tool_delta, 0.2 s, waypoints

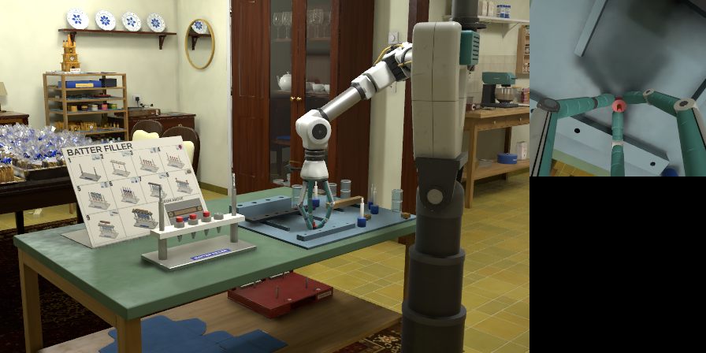R 148 488 1744, 0 100 0, 78 0 63, 14, tips 0 -11 199, 12 7 199, -12 7 199. Base. Camera 507, 0 19 98, 100 0 0

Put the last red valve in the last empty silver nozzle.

R500500489500500500486t500503499i494497498m506496498 B500500500
